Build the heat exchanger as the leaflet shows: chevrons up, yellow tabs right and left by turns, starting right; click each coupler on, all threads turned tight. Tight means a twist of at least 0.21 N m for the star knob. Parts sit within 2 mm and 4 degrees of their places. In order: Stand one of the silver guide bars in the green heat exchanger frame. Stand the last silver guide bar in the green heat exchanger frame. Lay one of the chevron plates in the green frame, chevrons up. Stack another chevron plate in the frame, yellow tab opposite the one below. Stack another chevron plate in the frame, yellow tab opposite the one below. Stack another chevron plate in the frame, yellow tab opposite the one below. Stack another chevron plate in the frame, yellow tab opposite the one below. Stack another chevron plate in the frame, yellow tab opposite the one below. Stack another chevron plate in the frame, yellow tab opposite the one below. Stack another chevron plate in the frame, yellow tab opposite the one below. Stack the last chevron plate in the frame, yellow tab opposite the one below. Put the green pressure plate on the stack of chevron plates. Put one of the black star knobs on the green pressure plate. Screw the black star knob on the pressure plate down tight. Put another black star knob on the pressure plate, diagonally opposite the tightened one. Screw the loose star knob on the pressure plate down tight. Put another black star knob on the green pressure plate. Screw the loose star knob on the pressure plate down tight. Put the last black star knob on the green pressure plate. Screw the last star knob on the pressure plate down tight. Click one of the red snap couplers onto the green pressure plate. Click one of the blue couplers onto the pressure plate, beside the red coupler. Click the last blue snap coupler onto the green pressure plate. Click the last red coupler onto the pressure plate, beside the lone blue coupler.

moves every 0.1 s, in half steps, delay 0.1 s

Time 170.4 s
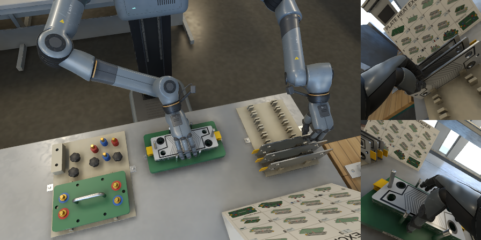C559 R510688340523596488519483403096t517486622i529606623m506607625r482607621e408617380 L616679341503599490476510596000t516461623i524447624m506447625r486457556e595618458

R500446500 L500466500
R499420504497500500500e489454492 L499448502
R499408514492500501500e489448492 L497438500
R497416530481498506500 L488426499
R497438548473496510500 L476422495e508462503
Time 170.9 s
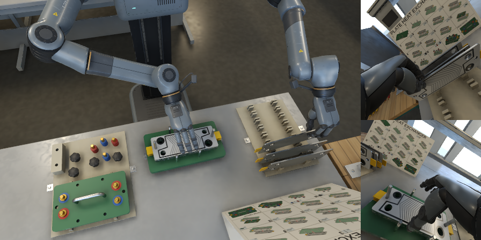C559 R510673341523596485519480404096t517487622i529606623m506607625r482607621e406609379 L616670341504599490476511596000t516461623i524447624m506447624r486457556e596614459

R498450556467496511500 L460418490500500503500
R498454556464498511500 L442422487504500505500
R505458551466498509500 L428436483510502510500
R512462544466498509500e540490493 L418454484516504515500
R523470530465496507500 L410470483520506520500
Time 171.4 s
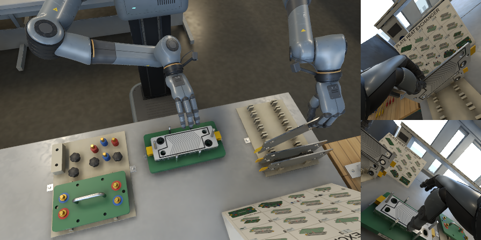C559 R509658353516589458524455414096t517487622i529606623m506607625r482607621e409606378 L603650339500600493475507597000t517462623i524446625m506449624r486457556e597606456

R534474515463496503500 L410482483523508522500
R547480500464496498500 L409488485525508524500
R557484490465496497500e566508502 L409488485526508525500
R562486481466496495500e566506505 L411488486526506525500
R564486478465496494500e567504507 L414488486525506524500
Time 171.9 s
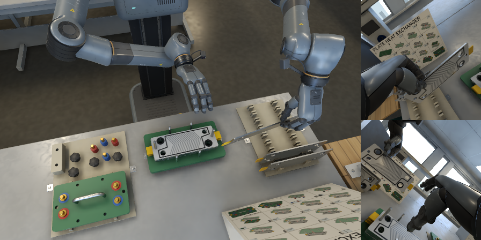C559 R520651355516571431528430434096t517487622i529606623m506607625r482607621e424606377 L578645336480597515483481597000t517462623i524446625m506449624r486457556e591606442

R564488478466494492500e566510512 L427490488520506520500
R566490479466494492500e564510515 L444492491514504515500i499514494m500513492
R565490476465496494500e567514520 L470494497507502508500
R564488478465496494500e565514523 L490498500502502504500
R553490482472494494500
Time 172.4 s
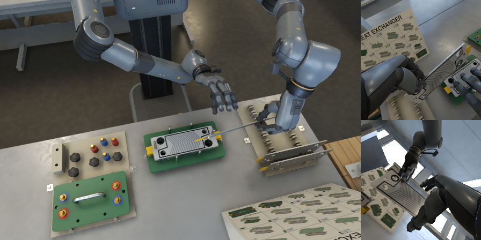C559 R537647348522544413525411461096t517487622i529606623m506607625r482607621e442609380 L561642334467589532491464593000t518462623i524445625m506449624r486457556e584605431

R540492487481496496500
R519496492490498497500
hold
hold
hold
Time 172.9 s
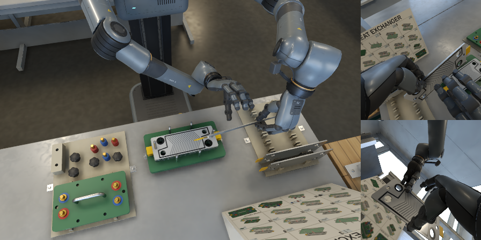C559 R546645344525529408523406476096t517487622i529606623m506607625r482607621e450611384 L561642334467589532492464593000t518462623i524445625m506450623r486457556e583605430

hold
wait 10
Lt502472487i499514493m500512493
hold
hold
hold
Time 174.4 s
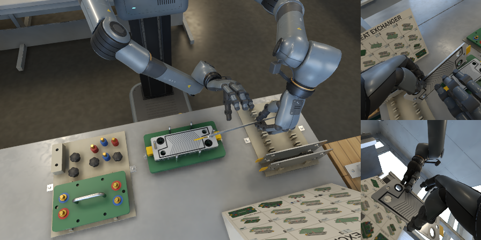C559 R546645344525529408523406476096t517487622i529606623m506607625r482607621e450611384 L561642334467589532492464593000t517462623i524445624m506449624r486457556e583605430

hold
R503504490501496496500
R504510478504492491500
R504514468506490489500
R506516462506490489500
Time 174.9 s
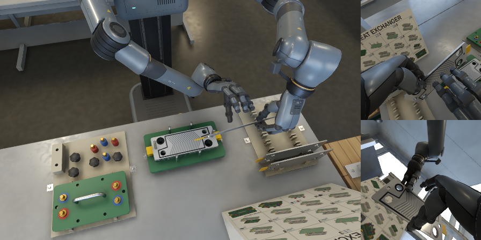C559 R547646342529530409520405476096t517487622i529606623m506607625r482607621e450612384 L561642334467589532492464593000t517462623i524445624m506449624r486457556e584605430

R508516466505492494500
R509516472502496497500
R508514479e514506508
R506512485
hold
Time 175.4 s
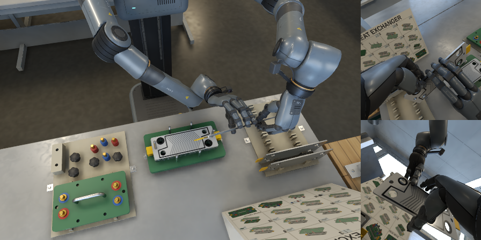C559 R549650334535531412517405474096t517487622i529606623m506607625r482607621e451615385 L561642334467589532492464593000t517462623i524445624m506449624r486457556e583605430

hold
hold
R500498500
Rt500512502i499491501m500495500r500495500
hold
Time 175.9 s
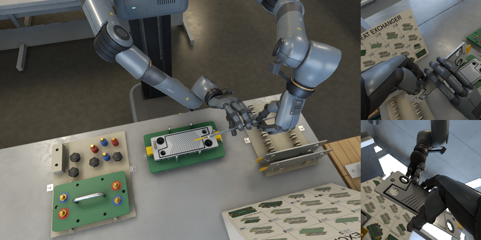C559 R549651333535531411517405474096t517488622i529605624m506607625r482607621e451615385 L561642334467589532492464593000t517462623i524445624m506449624r486457556e584605430

Ri500496501m500496500
Rt500501501i500501501m500496500r500497499
Rm500496500r500496500
Rm500496499r500496500
Rt500501500i500499500m500495500r500501500
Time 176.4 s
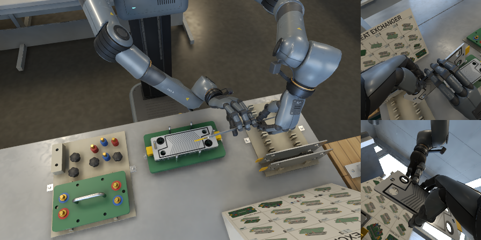C559 R550651333535531412517405474091t517494624i529603624m506600625r483600621e451615385 L561642334467589532492464593000t517461623i524445624m506449623r486457556e583605430

Rt500501500m500499500r500501500
Rt500507501i500496501r500499500 Lt501472487m500511494
Rt500513502i500493502m500497500
Rt500517502i499490502m500495500r500498500
Rt501515502i499491502m500494500r500497500
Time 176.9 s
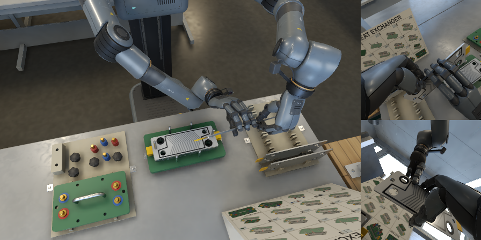C559 R550651333535531412517405474086t516497624i529602625m506598624r483600621e451615385 L561642334467589532492464593000t517461623i524445624m506449624r486457556e584605430

Rt501515501i499490502m500493500
Rr500496501
Rr500496501
Ri499490502
hold
Lt500485494i499508497m500506497
Lt500501500i500501500m500501500
Li500499500m500499500
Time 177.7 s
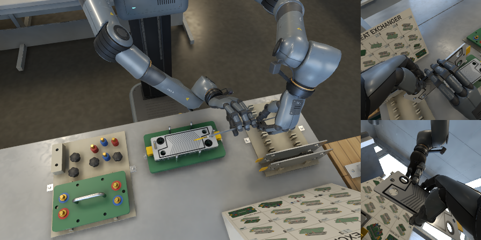C559 R550651333535530412517405474083t517499624i528600625m506597624r483599621e451615385 L561642334467589532492464593000t517461623i524445624m506449624r486457556e584605430

Lt500501500i500499500m500498500
Lt500501500i500498500m500498500
Lt500502500i500498500m500498500
Lt500507500i501493500m500490500r500502504
Lt500505500m500491500r500503506
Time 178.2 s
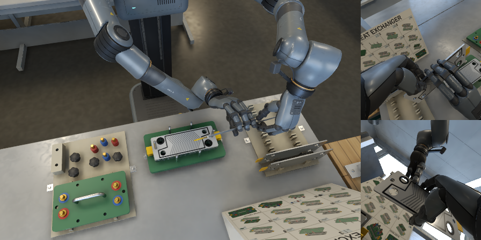C559 R550651333535531412516405474083t517499624i528600625m506597624r483598621e451615385 L561642334467589532492464593006t517465624i525441625m506445624r486457556e584605430

Li500496500r500502507
Lr500501506
Li500501500r500500504
hold
L503492500r500500501
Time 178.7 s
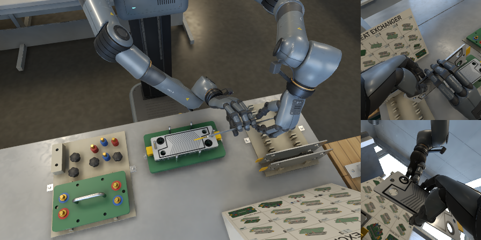C559 R550651333535531412517405474083t517499624i528600625m506597624r483598621e451615385 L561642334467589532492464593016t517469623i525436625m506437624r487460566e583605430

L508478493r500500501
L520466487498498499500
L536462485495498496500
R496500499504500501500 L556482489490496493500
R488500499513502502500 L574516498482494487500
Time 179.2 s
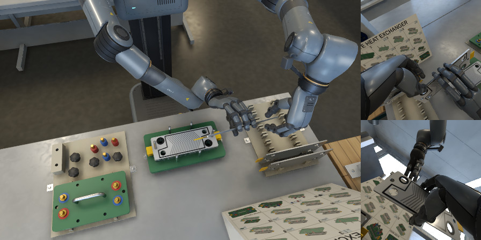C559 R549651333535531412517405473083t517499624i528600625m506597624r483598621e451615385 L567635331468590529490466594016t517469624i525437625m506437624r487460567e582602429

R481498496522504507500 L584542508479494484500
R476498495528504509500 L587550510476494485500
R472498494532504511500 L586552509476492485500e531518555
R470498493534504511500i500492502r500498500 L584552508478492483500
R470498493534504511500e460468483 L584552508479492484500
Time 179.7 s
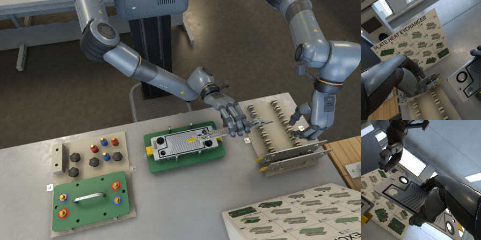C559 R543652332530553421522416451083t517499624i528600625m506597624r483598621e443610381 L590647331479597509481487597016t517469624i525437625m506437624r487460567e589606439

R472498491533504509500e468468486 L584554508478492486500
R472500491532506511500 L582558511480494487500
R470500493533506512500 L574566511484494488500
R468502493534504511500 L560566510489496492500
R464506491533504509500 L542558507494498495500
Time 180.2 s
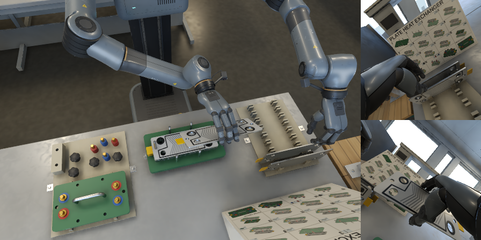C559 R535653330520578441526437427083t517499624i528600625m506597624r483598621e434603377 L612663333491599491475506597016t517469624i525437625m506437624r487460567e593613448

R458514489533506509500e466480495 L524540505497498498500
R454520488534506508500e469480495
R450528487534506508500 L502504501
R444534488534504508500t500514502i500491502r500497501 L500498500
R446536489532504507500
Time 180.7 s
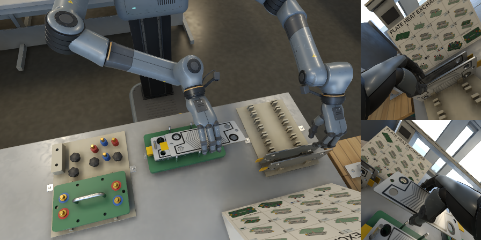C559 R523659328512594467526465410083t517499624i528600625m506597624r483598621e424599376 L616671333492599489474509596016t517469624i525437625m506437624r487460567e592617449

R451534489528504506500i500491502
R464524491522504504500i500492502r500498500e483492500
R476516495513504502500i500492502r499498500
R487506498506502502500i500491502r499498500
Ri500491502
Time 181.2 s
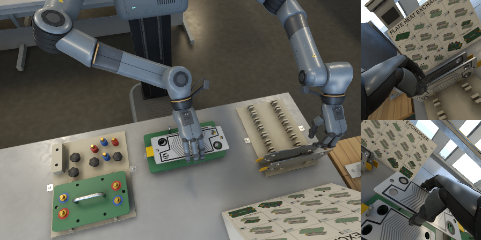C559 R513667327508599487524485404084t517498624i529601625m506597624r483599621e417598376 L616670333492599489474509596016t517469624i525437625m506437624r487460567e592616449

Ri500491501r500497500
R500500500i500492501r500497500
Ri501492502r500497501
Ri501492502r500496501
Ri501492502r500497501
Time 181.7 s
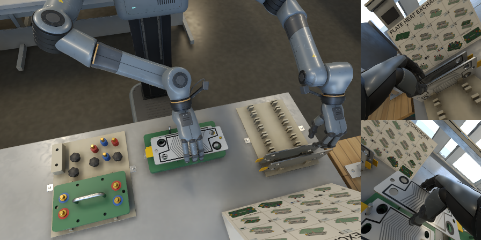C559 R513667327508599487524486404084t517498624i529601625m506597624r483599621e417598376 L616670333492599489474509596016t517469624i525437625m506437624r487460567e592616449

Ri501492502r499498500
Ri501492502r499498500
Ri501492502r499498500
Ri501491502r499497501
R498502509i501491502r499497501 L500504500
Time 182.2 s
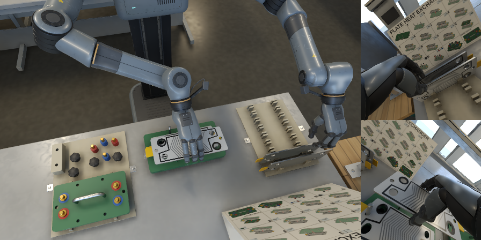C559 R513667327508599487524486404084t517498624i529601625m506597624r483599621e417598376 L616670333492599489474509596016t517469624i525437625m506437624r487460567e592616449

R493510522501500498500i501491502r499497501 L500514500
R490520537i501492502r499498500 L498524499
R489526549504500498500i501492502r499498500 L498532499
R487526550i501491502r499498500e483508502 L500532497
R489522542503500500500i501491502r499497500 L500528500
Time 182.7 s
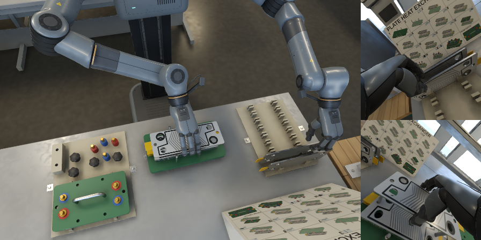C559 R511671335509599489524487404084t517498624i529601625m506597624r483599621e414601376 L616676333492599489474508596016t517469624i525437625m506437624r487460567e591618448

R495516526i501491502m500495501r499497500 L500518500t500495500i499506500m500504500
R496514512i501492501r499497501
R499510502502500501500i501492501r499496501 Lt500495500i499506500m500504501
R500510500i501492502m500494500r499496501 Lt500496500i499506499m500504500
R502508501i501492502r499497500 Lt500496500i499506500m500505500
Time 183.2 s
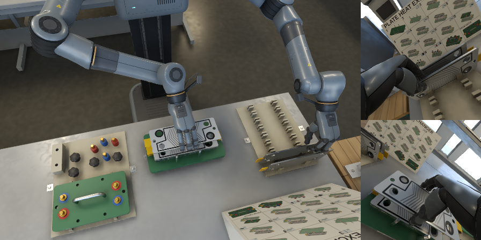C559 R510675340509599490524488404084t517498624i528600625m506597625r483599621e412603377 L616679333492599489474509596006t517464624i524443625m506442625r487460567e590620447

R499510502i501492502r499498500 Lt500496500m500505500
R500508500i501492502r499497500 Lt500501500i500500499m500505500
Ri501492502r499497501 Lt501489496i499507497m500504497r500500499
Ri501492502r499496501 Lt503478491i499512495m500508495r500500497
Ri501491502r499497501 Lt504470486i499516493m500512492
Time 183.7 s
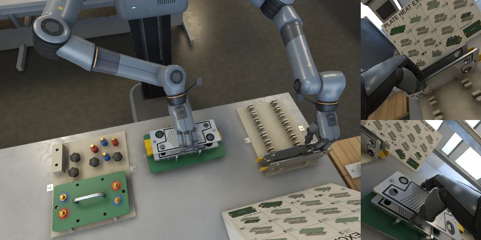C559 R510678340509599490524488404084t517498624i529601625m506597625r483599621e413604377 L616679333492599489474509596000t517463624i524447625m506446624r487460566e590620447

Ri501491502r499498500 Lr500500497
Ri501491502r499498500 Li499516493r500500497
Ri501492502r499498500 Lr500500497
Ri501492502r499497501 Lr500500497
Ri501492502r499497501
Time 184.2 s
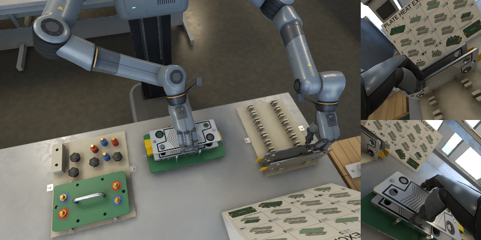C559 R510678340509599490524488404084t517498624i529601625m506597625r483599621e413604377 L616679333492599489474509596000t516461623i524447625m506446624r487460561e590620447

Ri501491502r499497501 Lr500499497
Ri501491502r499498500
Ri501491502r499498500
Ri501492502r499498500 Lr500499499
Ri501492502r499497500
Ri501492502r499497500
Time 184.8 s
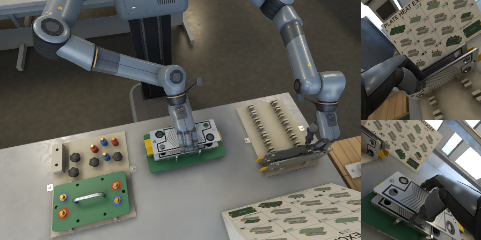C559 R510678340509599490524488404084t517498624i529601625m506597625r483599621e413604377 L616679333492599489474509596000t516461623i524447625m506446624r487458558e590620447

R499510502i501491502r499497501
R497532500498500499500i501491502r499496501
R497546500i501491502r499497501e506522502 L500490500
R500542500i501492502r499498500 L500474500
R502524501i501492502r499498500 L500452500
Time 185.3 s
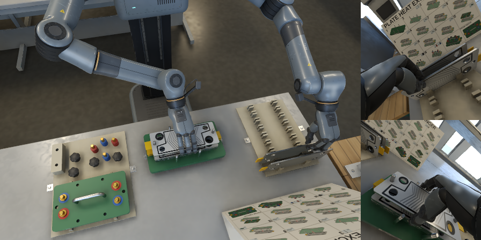C559 R509684340509599490524488404084t517498624i529601625m506597625r483599621e414607377 L616679333492599489474509596000t516461623i524447625m506446624r487458557e590620447

R497514500i501492502m500495500r499498500 L499436502
Rt500508501i501496501m500497500r499499500 L493422500
Rt500501500i500499500m500499500 L486408495e512458507
Rt500499500i500501500m500501500r500501500 L478404496498498503500
Rt500499500i500501500m500502500r500502500 L470410503491492508500
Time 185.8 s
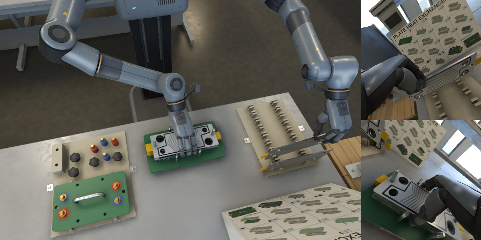C559 R510687340509599490524488404086t516496624i529601625m506597625r483599621e414609377 L615661333493599489474509596000t516461623i524447625m506447623r487458557e593613449

R500484500t500499500i500502499m500502500 L470430510486486515500
R502460501t500498500i500502499m500503500r500503500 L476462515483480520500
R503434502500500497500t501492498i500503499m500508500r500505500 L481484518480476523500
R504414501r500505500e485452496 L484492521478476523500
R516408499503502492500t501495499e492452497 L482490521478476523500
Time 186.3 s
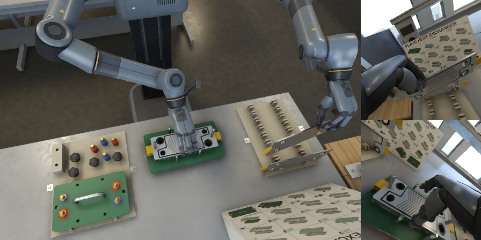C559 R510679340510599489524487404094t516492623i529602625m506603625r482603621e413606377 L608646335482595475459516590000t516461623i524447625m506447623r487458557e597609459

R533414499506508482500r500502500e501468498 L482492521478476523500
R544428501506510475500e510486497 L480492520479476524500
R552446501507512470500e514500498 L483494520480476523500t506472487i499517492m500511494r500499499
R556458502508512469500i500501500e518512499 L481496518479476522500
R557458500508512469500e517512500 L478492519478476523500
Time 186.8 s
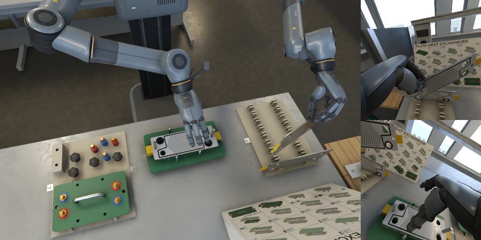C559 R519659340526596493515488402096t517487622i529605624m506607625r482607621e413599376 L603644339472583452436521574000t516461623i524447625m506447623r486457557e598613472

R555460503508512469500e520516500 L480494520478476523500
R555462503508512469500e523516500 L480494520478476523500
R556462502508512469500 L480494520478476523500
R557460500507512468500 L480494517478476523500
R556460502507514468500 L480494517479476522500
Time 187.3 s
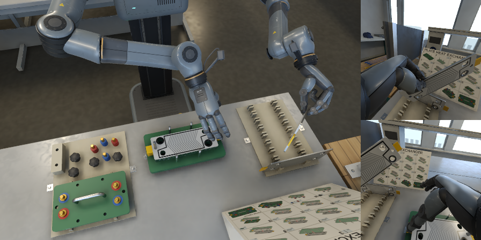C559 R535648341552585496501494400096t517487622i529606623m506607625r482607621e419603376 L598641344470565430417518553000t517461623i524447625m506447623r486457556e594628480

R555462503508514469500 L478494519479476522500
R556462505508512469500e536518505 L478494519479476522500
R558462503507512468500e538514506 L478494519478476523500
R558460503507512468500 L478494519478476523500
R556462505508512469500 L477494518479476522500m500510495e442558497
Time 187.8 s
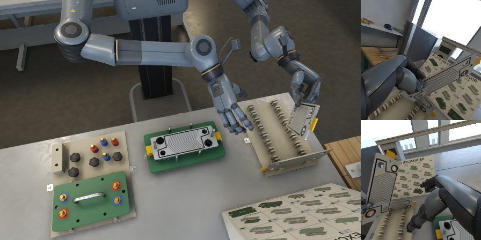C559 R552637341574567494489503401096t517487622i529606623m506607625r482607621e429608377 L593639349477544413405508529000t517461623i524447625m506447623r486457556e582648483

R556464505508512469500 L475494516479476522500e440552493
R558462503507512468500 L476494515479476522500e434550491
R559462504507514468500e555542526 L478494516478476523500e433546490
R558462506508514466500e559544531 L477494518478476523500
R552468504507512470500 L479494514480478520500
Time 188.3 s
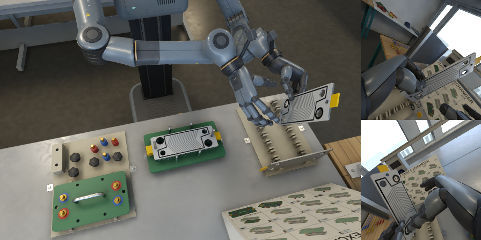C559 R568625342589543489480515403096t517487622i529606623m506607625r482607621e442615382 L588636353491522403401491507000t517461623i524447625m506447623r486457556e565662482

R540472503505510476500 L482494511484482515500
R526482502504506485500 L488496506490488510500
L493498502
R502498501
hold
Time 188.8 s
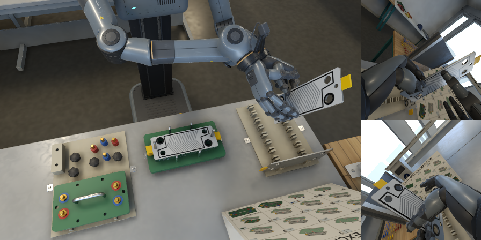C559 R578619342595528484477523405096t517487622i529606623m506607625r482607621e452618387 L585635356503511401403478495000t517461623i524447625m506447623r486457556e554668479

hold
hold
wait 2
R510504497500500497500
R520508497502500494500
R530510497502500494500
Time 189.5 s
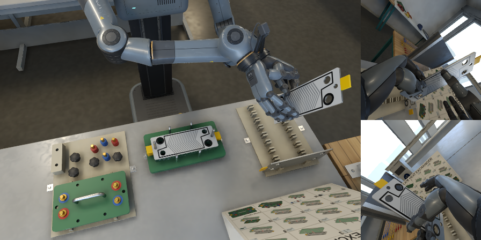C559 R578619342595527484477523405096t517487622i529606623m506607625r482607621e452619387 L584635356503511401402479495000t517461623i524447625m506447623r486457556e554668479

R532510497502500494500
R533508499
R530504500500502497500e530488517
R523502502e524482511
R516502502e517486508
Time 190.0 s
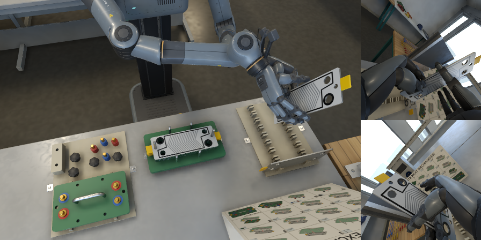C559 R587622341596523484478525406096t517487622i529606623m506607625r482607621e461618392 L585635356503511401402478495000t517461623i524447625m506447623r486457556e554668479

R509502502e509492504
hold
hold
Rt500503501i499493502m500497500r500497500
Rt500505501i499491501m500495499r500495500
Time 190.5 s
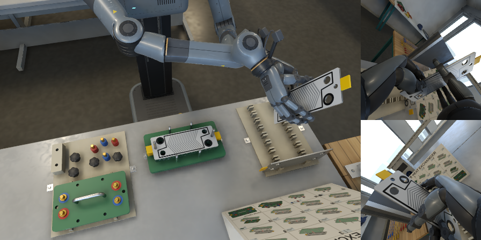C559 R589622341596523483478525406096t517487622i529606623m506607625r482607621e463616393 L585635356503511401402478495000t517461623i524447625m506447623r486457556e554667479

Ri499492501m500495500r500495500
Rt500499500i500501500m500495500r500495500 Lt505472487i499518492m500509496
Ri500502500m500495500r500495500
Rm500495500r500495500
Rt500499500m500495500r500495500
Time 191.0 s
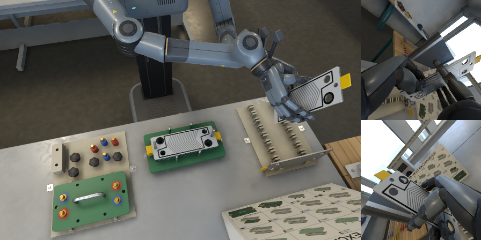C559 R589622341596523483478525406095t517488622i529601624m506599625r483599621e463616392 L585635356503511401402478495000t517461623i524447625m506446624r486457556e554667479

Rm500495500r500501500
Rm500495500r500501500
Rt500504501i500497501m500499500r500499500
Rt500510503i500493502m500499500
Rt500515504i499490502m500497500r500498500
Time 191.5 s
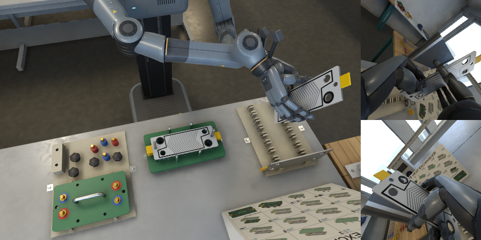C559 R589622341596523483478525406092t517489622i528600625m506595625r483598621e463616392 L585635356503511401402478495000t517461623i524447625m506446624r486457556e554667479

Rt500515503m500495500r500497501
Rt500517504i499488501m500492500
Rt500515503
hold
Rt500517504i499490501m500494500r500498500 L500498500498500499500
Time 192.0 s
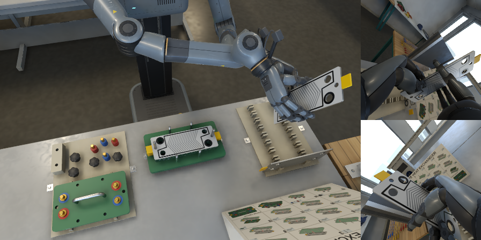C559 R589622341596523483478525406091t517489622i528598625m506595625r483598621e463616392 L585635356503511401402478495000t517461623i524446625m506446624r486457556e554667479

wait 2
Lt503479492i499515494m500507497
Lt501493498i500505498m500503499
Lt500501500i500499500m500499500
Rt500515503r500496501 Li500499500
Lt500501500i500498500m500498500
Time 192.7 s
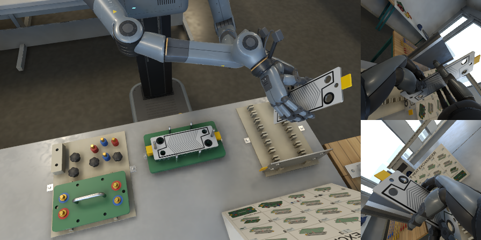C559 R589622341596523483478525406089t517491623i528598624m506595625r483598621e463616392 L585635356503510401402479495001t517463624i524445626m506445624r486457556e554668479

Lt500502500i500498500m500498500
Lt500505500i501493500m500494500r500501502
Lt500507500i501492499m500493500r500501505
Lt500505500i501494499r500501505
Li500498499r500501505
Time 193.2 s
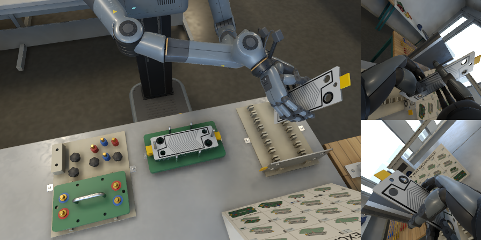C559 R589622341596523483478525406087t517493623i528597624m506594625r483598621e463616393 L585634356503510401402479495014t517469623i525437625m506438624r487458560e554668479

Lr500501505
Lr500501504
L499500504r500501503
L498498519
L499498534
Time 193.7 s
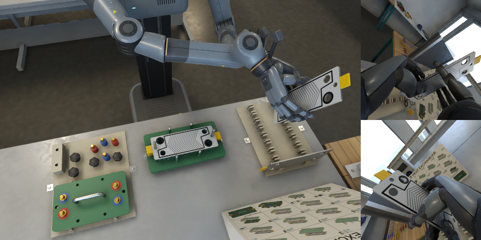C559 R589622341596523483478525406087t517493623i528597624m506594625r483598621e463616393 L585635356503510401402479495017t516470623i525437624m506437624r487460566e554668480

L503498542506506495500e514490548
R497498500499498502500 L510500540511512488500e533480557
R487504498498496509500 L516506515515518484500e547472540
R473510493497492518500 L521512486520520480500
R457516488496490525500 L521516471522522477500
